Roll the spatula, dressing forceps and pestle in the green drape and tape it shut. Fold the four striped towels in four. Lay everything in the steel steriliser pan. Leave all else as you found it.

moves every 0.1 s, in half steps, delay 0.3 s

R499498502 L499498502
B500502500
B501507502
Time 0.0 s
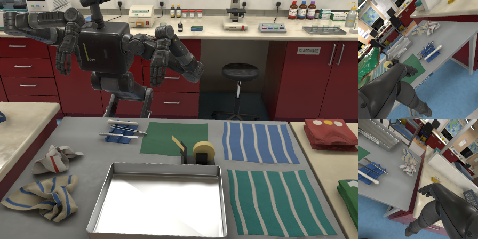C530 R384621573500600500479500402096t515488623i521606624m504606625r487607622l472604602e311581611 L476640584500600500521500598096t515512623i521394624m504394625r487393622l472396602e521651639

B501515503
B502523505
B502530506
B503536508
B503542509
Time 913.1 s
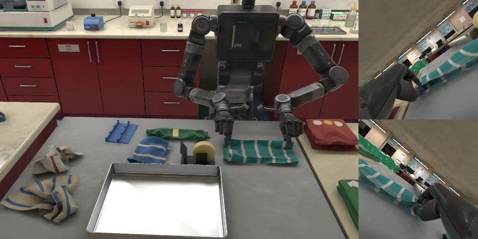C530 R552673502497572431497431428000t515538624i516557625m506544569r490541561l479539555e509667618 L611673498497572430503570572000t516462624i516443625m507456569r490459561l478460555e684639583

Rt501497500i500503500m500500502r500500502 Lt500503500i500497500m499500502r500500502
R500496500t500497500m500500502r500500502 Lt500503500m499500502r500500501
Lm500500502r500500501
Rt500498500m500500501
R500498504t500497500i499502500 L501498503t500503500i499499500m500500501
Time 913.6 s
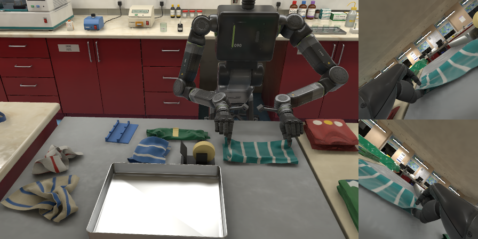C530 R552673502497572431497431428003t515534624i516560625m506544572r490541564l478539559e509667618 L611673498497572430503570572004t515467624i516439626m506456572r490459565l478461559e684639583

R499498509 L500498507t500504500
R501500514t500495501i499503501 L499498513t500506500i499497500
R500500521t500495501 L500498521t500506501i500497500
R501498526t500491501i500505500e502506524 L501498526t500508501i500496500e510496506
R501498531t500490501 L503496532503500499500t500510501i500495500
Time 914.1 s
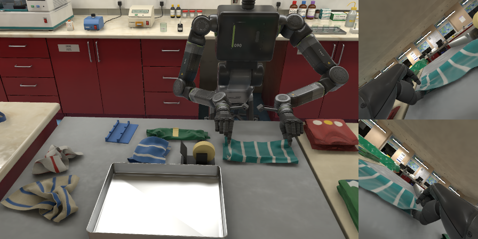C530 R552672503497572431497431428009t515531624i515564625m507544574r490541566l478539559e509667618 L611672500497572430503570571008t515469624i515437626m506456574r490459566l478461559e684639583

R502496533i500502500 L501494535
R501494535503500499500t500487500i500505500 L501492535505500499500t500513500i500494500
R500486532507500500500i500504500 L500486532508500498500i500497500
R499478530512500500500t500485500i500507500 L502478529513500498500t500514500i500494500
R499470525514500499500t500490500i500503500 L499470525516500500500t500509500i500496500
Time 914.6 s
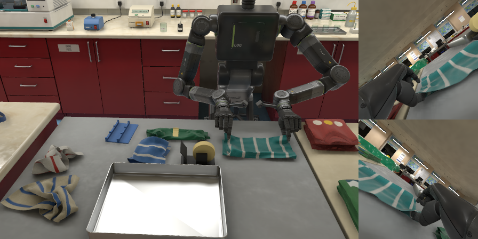C530 R552671510497573431497431428018t515524624i515569626m507544574r490541566l478539559e508668624 L611671507497573431503569573019t515477624i515430626m506456575r490459566l478461559e687639585

R500462521514500499500i500505500 L500462521516500500500t500504500i500494500
R500462516514500499500t500501500i500505500 L501460514513500498500t500498500i500495500
R501466510512500500500t500503500 L501466510510500499500e507478488
R500474507507500500500 L499474506507500500500
hold
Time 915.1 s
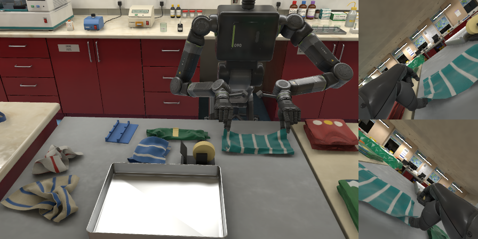C530 R552665516498579439497439421035t515511624i515577626m507544574r490541566l478539559e505666623 L611665513497580440503560580035t515489624i515423626m506456574r490459566l478461559e689636585

hold
hold
hold
hold
L498498499
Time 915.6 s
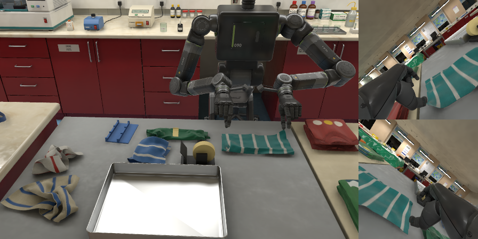C530 R552662518498582442497442418033t515513624i515580626m507544574r490541566l478539559e504665620 L612661514498582443504557582033t515487624i515421626m506456574r490459566l478461559e690633583

L499498497
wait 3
R500496500500496500500
R499494497500492500500t500499500i500502500 L499498502
R500490496498486499500
R500490496498482499500
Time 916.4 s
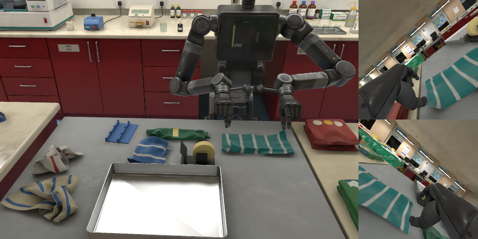C530 R552662518498582442497442418033t515513624i515580626m507544574r490541566l478539559e504665620 L612661513498582443504557582033t515487624i515420626m506456574r490459566l478461559e690633583

R499492497498486499500e451474481
Re441462466
Re437452457
Re442446453
Re446444453
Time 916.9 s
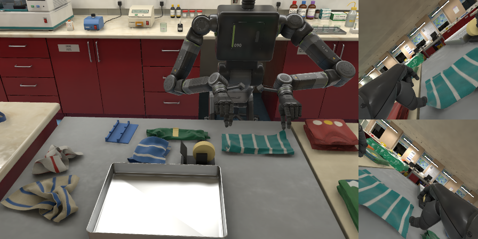C530 R553660517504581441506441419035t515513624i515581626m507544574r490541566l478539559e497662617 L612661514498582443504557582033t515487624i515420626m506456574r490459566l478461559e690633583

Re452442451
Re458440453
Re464440454
Re470440455
Re475440456
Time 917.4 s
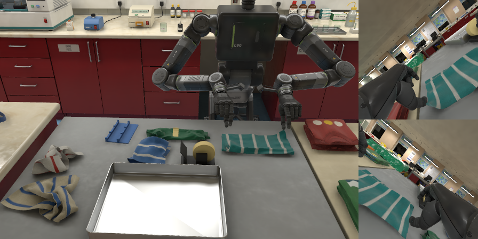C530 R553660517504581441505441419035t515513624i515581626m507544574r490541566l478539559e483649606 L611661514498582443504557582033t515487624i515420626m506456574r490459566l478461559e690633583

Re479438456
Re483438458
R502496501502498501500t500498500i500501500e487440463
R501492498500490500500e483446477
R505488496498480499500e478422471
